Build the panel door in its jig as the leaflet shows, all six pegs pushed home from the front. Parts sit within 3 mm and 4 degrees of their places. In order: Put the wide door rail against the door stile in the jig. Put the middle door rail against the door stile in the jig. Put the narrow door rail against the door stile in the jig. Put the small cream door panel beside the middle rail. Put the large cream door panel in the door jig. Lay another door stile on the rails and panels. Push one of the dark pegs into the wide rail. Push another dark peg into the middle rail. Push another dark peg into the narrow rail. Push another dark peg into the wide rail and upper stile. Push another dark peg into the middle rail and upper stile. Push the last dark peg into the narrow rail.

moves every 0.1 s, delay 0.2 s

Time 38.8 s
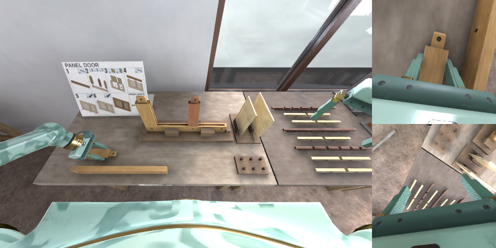C555 R602576296500600500430500572110e635539236 L394652312545589499499500400046e364562252 E500555

hold
hold
L500488500
L501477500501501501500
L504478501504505505500
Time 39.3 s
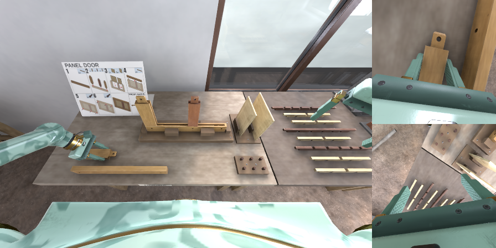C555 R602576296500600500430500572110e635538235 L394650311545589499499500400046e363561252 E500555

L507485502508508508500
L509489503510510509500
L511491503510510510500
L514492503510510510500
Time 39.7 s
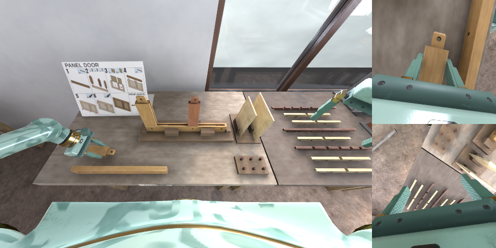C555 R602576296500600500430500572110e635538235 L396643312537593503490508401046e361555249 E500555

L516492504510510509500
L517492504510510510500
L518492504510510510500
L520491504510510510500
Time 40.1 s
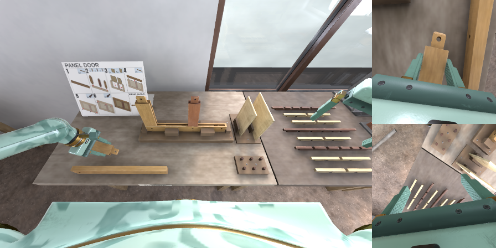C555 R602576296500600500430500572110e635538235 L403640314524596513473520406046e361554249 E500555

L522491504510510510500
L523491505510510510500
L523491506510510510500
L524490506511510510500
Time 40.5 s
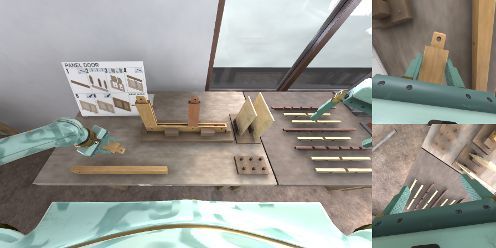C555 R602576296500600500430500572110e635538235 L413635316510596527453529417046e362558251 E500555

L525490506511510510500
L525490505510510510500e509516514
L525490505510510510500
L526490506510510510500
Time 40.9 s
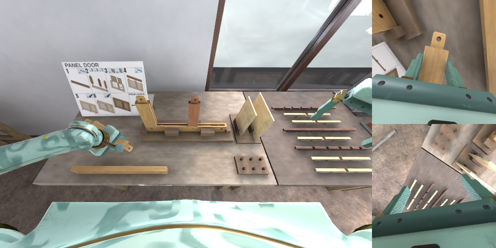C555 R602576296500600500430500572110e635539235 L423632318502592540438532429046e366565256 E500555

L526490506510510510500
L525491505510511510500
L525491505511511510500
L525491505511510510500
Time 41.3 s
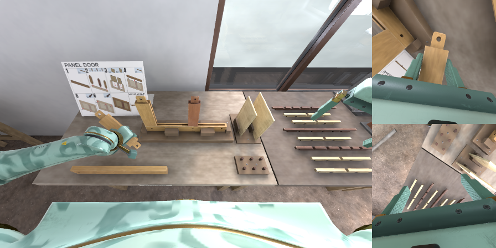C555 R602575296500600500430500572110e635538235 L436627321495583555421530447046e372574262 E500555

L524491505510510510500
L523491504510510509500
L522491504511510509500e517512510
L521492504511510510500e516510511
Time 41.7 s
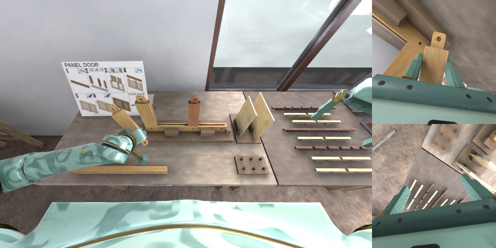C555 R602575296500600500430500572110e635538235 L445623323493574567411525463046e381582267 E500555

L520492504510510510500
L518493503510510510500
L516493503510510510500
L514493503510510509500
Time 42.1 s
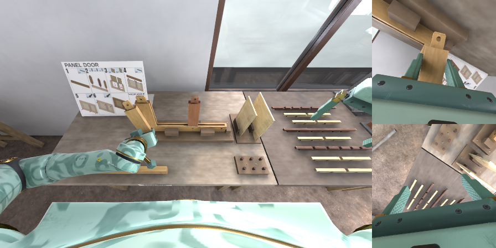C555 R602575296500600500430500572110e635538235 L455620325494561579403515481046e387586271 E500555

L512494503509509508500
L509496502507507507500
L506497501505505505500
L503498500503503502500
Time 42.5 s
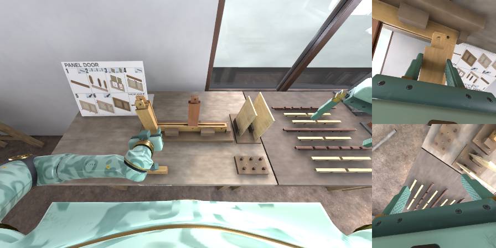C555 R602575296500600500430500572110e635538235 L461617327499548588400502498046e390587273 E500555

hold
hold
L500499499500500500500
hold
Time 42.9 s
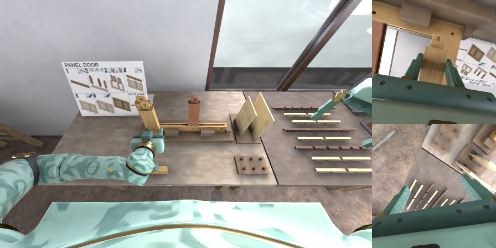C555 R602575296500600500430500572110e635538235 L462617327500545589400500500046e390587274 E500555

B500497500
B499491500
B498485500
B498478500
B498473500
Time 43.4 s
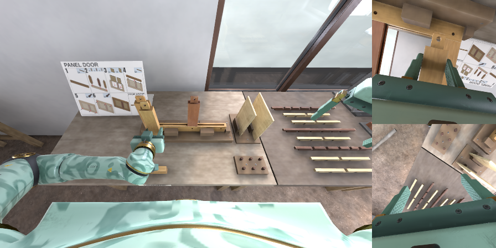C555 R602575296500600500430500572110e637538235 L462617327500545589400500500046e392587274 E500555

B497468500
B496464500
B496460500
B496457500
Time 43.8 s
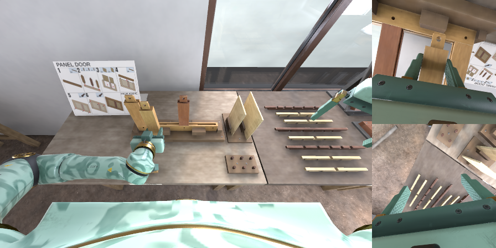C555 R602575296500600500430500572110e637538235 L462617327500545589400500500046e392587273 E500555

B496454500
B496452500
B495452500
B495453500
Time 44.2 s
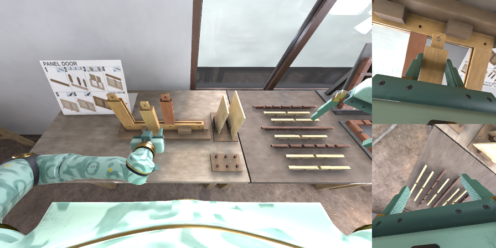C555 R602575296500600500430500572110e638538235 L462617327500545589400500500046e393587273 E500555

B496454500
B496455500
B496457500
B496461500
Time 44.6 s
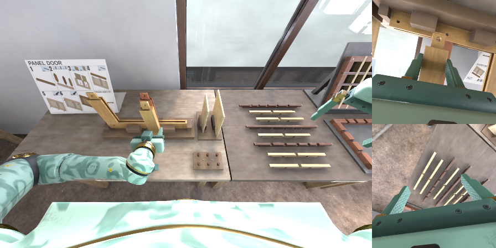C555 R602575296500600500430500572110e635538235 L462617327500545589400500500046e390587274 E500555

B496465500
B497470500
B498475500
B498481500
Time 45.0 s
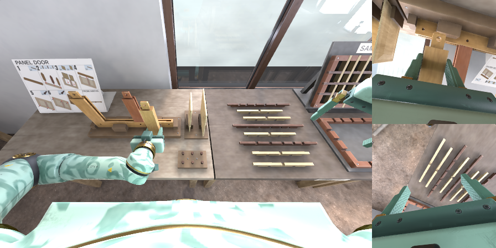C555 R602575296500600500430500572110e636538235 L462617327500545589400500500046e391587274 E500555

B499487500
B500493500
hold
hold
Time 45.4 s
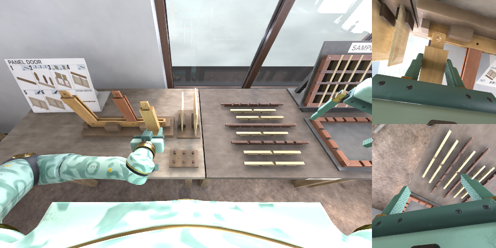C555 R602575296500600500430500572110e635538236 L462617327500545589400500500046e390587274 E500555

hold
hold
hold
hold
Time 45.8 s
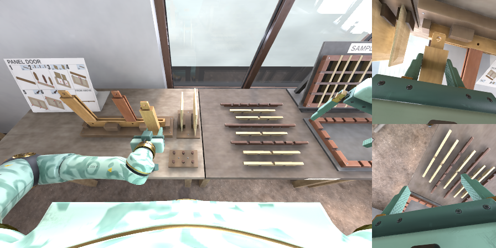C555 R602575296500600500430500572110e635538235 L462617327500545589400500500046e390587274 E500555

hold
L500493510
L500489521
L500494532
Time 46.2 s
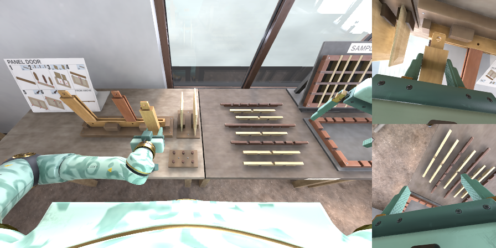C555 R602575296500600500430500572110e635538236 L462616329500545589400500500046e390586275 E500555

L499501538500501500500e502485518
L499505533e502487516
L500506523e503493509
L500504511
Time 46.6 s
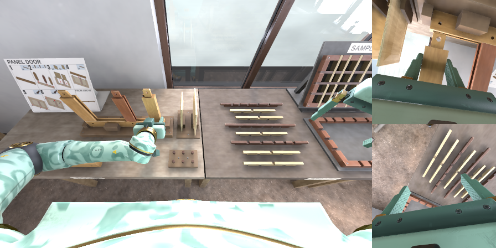C555 R602575296500600500430500572110e635538235 L462615343501545589400500501046e391581281 E500555

hold
hold
hold
L500501508
L500503516501500501500
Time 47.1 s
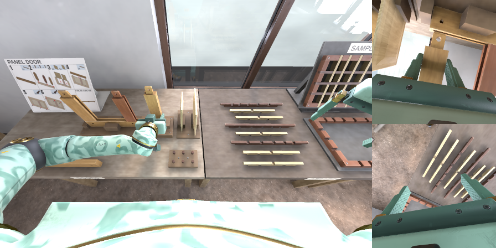C555 R602575296500600500430500572110e635538235 L462617346501545589400500501046e392580282 E500555

L500505515
L500507510
L499508505
L500507501
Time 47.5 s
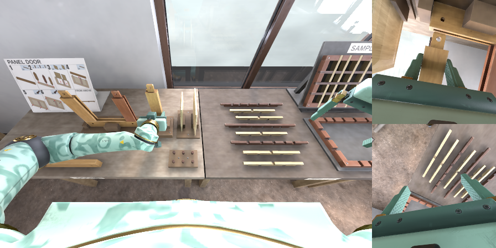C555 R602575296500600500430500572110e635538235 L462619352500545589400499501046e394580284 E500555

L500504499
hold
hold
hold
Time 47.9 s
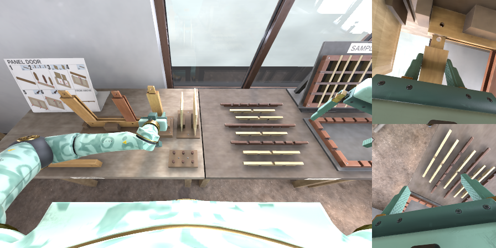C555 R602575296500600500430500572110e635538235 L462621353500545589400499501046e394581284 E500555

hold
hold
L500499499
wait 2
L500505499e502500502
L500512499e504502501
L500515499e504504500
L500513499
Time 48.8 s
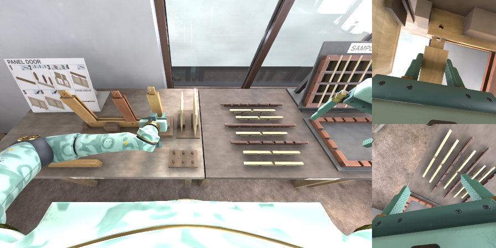C555 R602575296500600500430500572110e635538235 L462625353500544590400499501046e395581284 E500555

L499507499
L499502499
hold
hold
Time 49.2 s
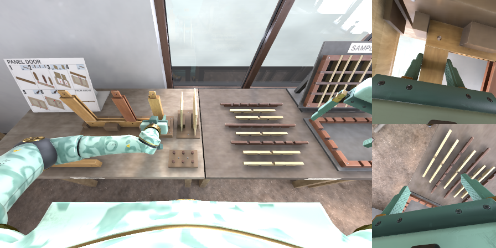C555 R602575296500600500430500572110e635538235 L461627353501544590400499501046e395582284 E500555

L500501499500499500524
hold
hold
L500499500
hold
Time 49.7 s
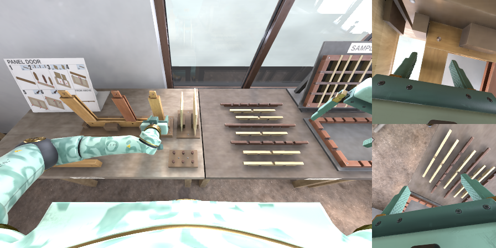C555 R602575296500600500430500572110e635538235 L462628353500544590400499500070e396583284 E500555

hold
hold
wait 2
L500494489
L500488478
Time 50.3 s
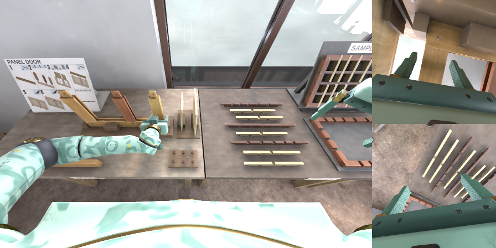C555 R602575296500600500430500572110e635538235 L462628353500544590400499500070e396583284 E500555

L500483468498500500500e491501490
L502480462496500500496e492502490
L507479463491500501500e499505494
L513478468485500501491e508508500
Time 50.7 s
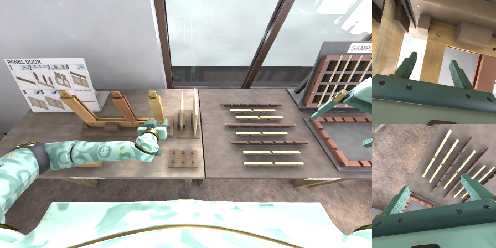C555 R602575296500600500430500572110e635538235 L462621339500547588400499501068e392584279 E500555

L518475480483500500500e518508508
L520474492483499500493e527507515
L523474504483500500500e534503522
L524475514483500501493e538497527
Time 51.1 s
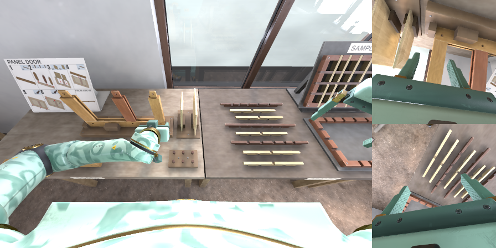C555 R602575296500600500430500572110e635538235 L470609330500569572400499500052e399587282 E500555

L525477523484500501500e538488530
L525480529484500500496
L523485533483500500500
L521491535483500500500
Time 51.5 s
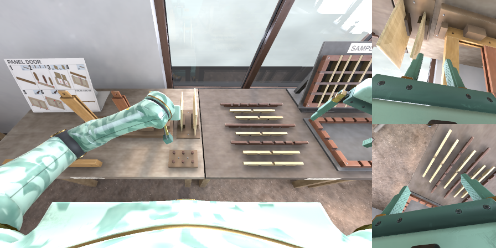C555 R602576296500600500430500572110e635538235 L481600341498585552400498500041e415582295 E500555

L519498537484500499500
L515504536486500499500
L510506528489501500500
L506506519493501500500
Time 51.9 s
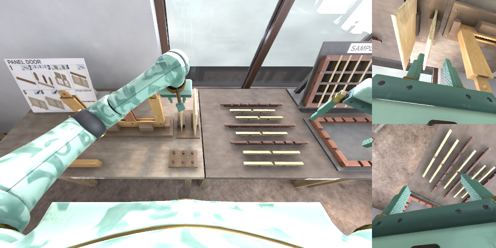C555 R602576296500600500430500572110e635538235 L488599356498595533400498500041e431573304 E500555

L502504510497500499500
L500502503
hold
hold
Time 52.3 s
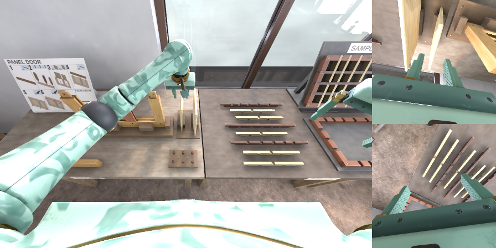C555 R602575296500600500430500572110e635538235 L490601361499597525400499501041e436570305 E500555

hold
hold
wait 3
L500513500500500502500
L500526500500499503500
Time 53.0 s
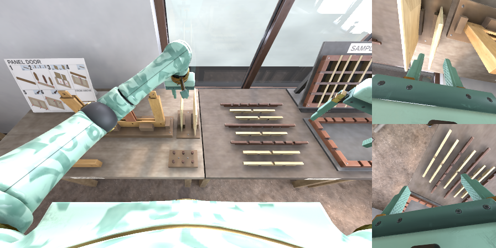C555 R602575296500600500430500572110e635538235 L490601361499597526400499501041e436570305 E500555

L501530500
L501528500501500500500
L500521499
L499513499500500500460
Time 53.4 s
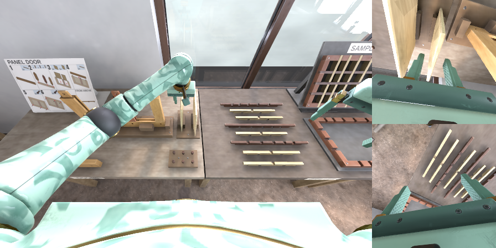C555 R602576296500600500430500572110e635538235 L490613361496596526400496500041e437575302 E500555

L500506500500500500460
L501502500500500500475
hold
hold
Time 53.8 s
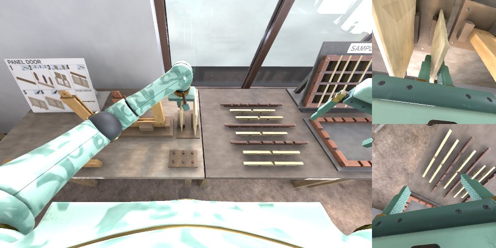C555 R602575296500600500430500572110e635538236 L490617361496596526400496501014e437577302 E500555

L499488500
L499474499
L499461498500502500500
L498454496500504501500
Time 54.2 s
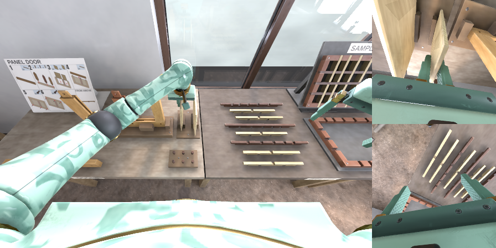C555 R602575296500600500430500572110e635538235 L490611361496596526400496500014e437575303 E500555

L495450491499508502500
L492449487498513503500
L489449485497516504500e480458514
L488449484496517504500e475447513
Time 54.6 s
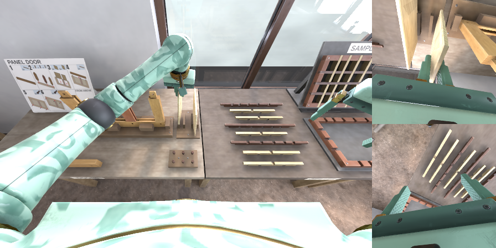C555 R602576296500600500430500572110e635538235 L488590357497597526401494513014e433565307 E500555

L486449484496517504500e474444508
L483450485496517503500e477448503
L481450486496517503500e477451498
L480450486496518502500e479452495
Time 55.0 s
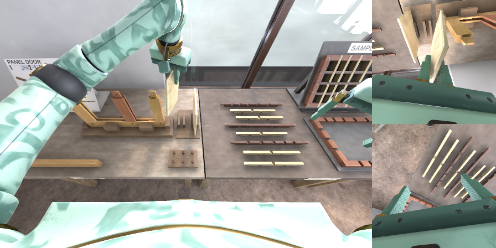C555 R602575296500600500430500572110e635538235 L482569351498598521408490538014e423542311 E500555

L479454488496518502500e479455491
L477457490497518502500e478456488
L475459491497518501500e480463486
L475464493496518500500e481470485
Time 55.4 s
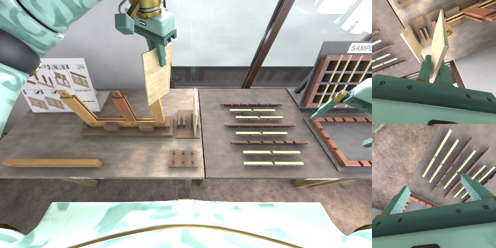C555 R602575296500600500430500572110e635538235 L473548345500599516422489562014e413522307 E500555

L475469495496519499500e482475485
L475474497497519498500e484481487
L475481499498518498500e484488488
L476487501498517497500e485494490
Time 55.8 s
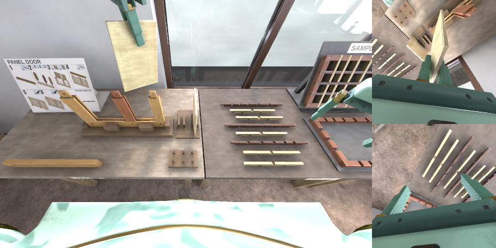C555 R602575296500600500430500572110e635538235 L461534343506599510446495584014e405511301 E500555

L478494504498517497500e487501493
L480501506499518496500e487506495
L482509508500518495500e487511497
L484515510500517494500
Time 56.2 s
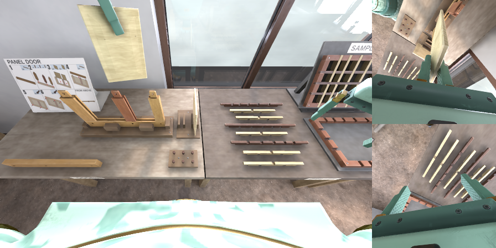C555 R602575296500600500430500572110e635538235 L452532345513599505467499595014e399511298 E500555

L486523512501516494500
L489528513501515494500
L493524510501512495500
L496517507501509497500
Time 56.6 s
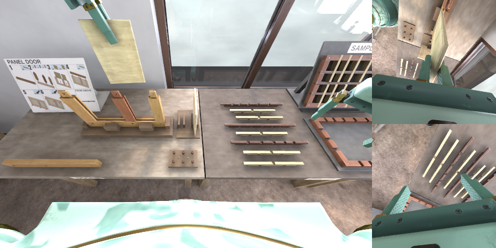C555 R602575296500600500430500572110e635538235 L446543350523597501495501600014e395522299 E500555

L498509503501505498500
hold
hold
hold
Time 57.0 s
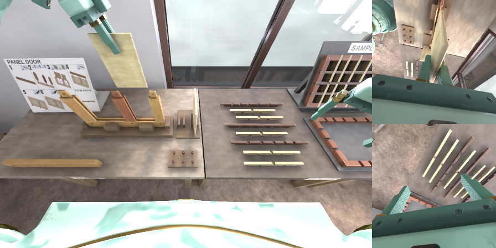C555 R602575296500600500430500572110e635538235 L445547352526597500501500600014e394527299 E500555

hold
hold
hold
L501498499
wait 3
L495505499500500497500
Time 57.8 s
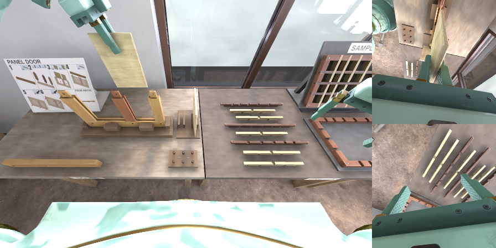C555 R602575296500600500430500572110e635538235 L445546352526597500501500600014e394527299 E500555

L492510499500499494500
L493512499
L497514499
L501515499
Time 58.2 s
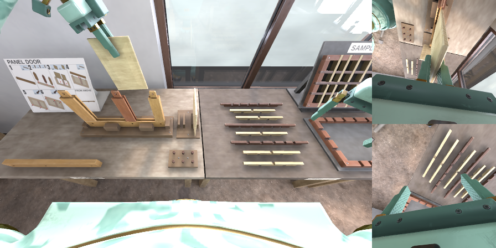C555 R602575296500600500430500572110e635538235 L443550352531595500500500600014e391532298 E500555

L501514499
L499512499
L499510499
L499506500
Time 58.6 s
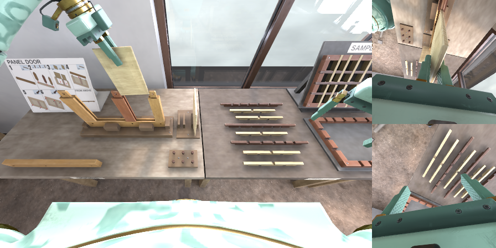C555 R602575296500600500430500572110e635538235 L443557352531595500500500600014e390536297 E500555

L499504500500500502500
L501503499501500503500
L503503499501500503500
L504503499500500503500
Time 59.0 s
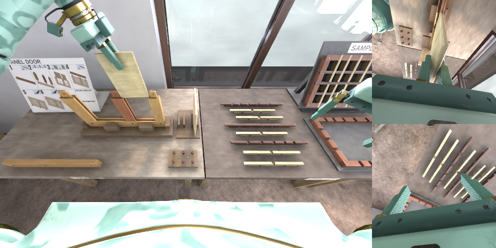C555 R602575296500600500430500572110e635538235 L443560352529596501500499600014e390537297 E500555

L503502500500500503500
hold
hold
L500499499
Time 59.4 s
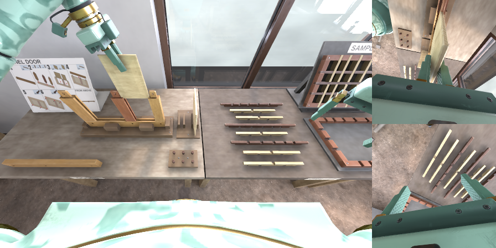C555 R602575296500600500430500572110e635538235 L444561352525597501500499600014e391537298 E500555

hold
L500501500
L501509500
L502518499
L501525499
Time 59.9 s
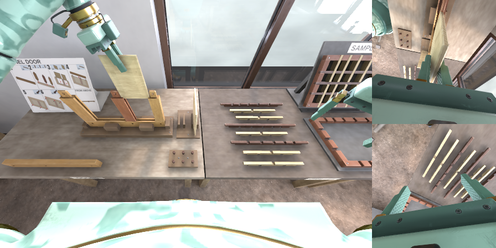C555 R602575296500600500430500572110e635538235 L444563352525597501500499600014e391538298 E500555

L500530499e499524497
L499532499
L500533499
L500532500
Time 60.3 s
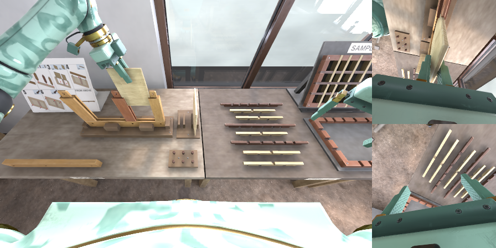C555 R602575296500600500430500572110e635538235 L445576352525597501500499600014e390548297 E500555

L500532500
L500532499
L499531499
L499526499
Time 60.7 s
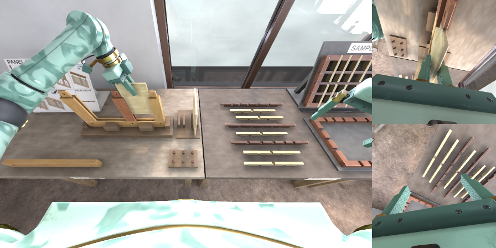C555 R602575296500600500430500572110e635538235 L445591352525597501500499600014e390557295 E500555

L500520499
L500515499
L500511500
L500505500
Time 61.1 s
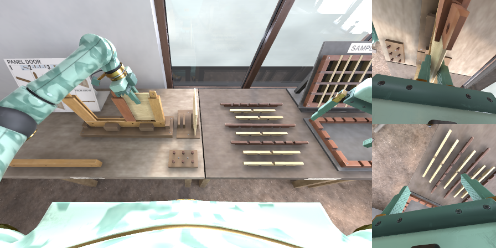C555 R602575296500600500430500572110e635538235 L444601352525597501500499600014e391563293 E500555

hold
hold
L499501500500500500521
hold
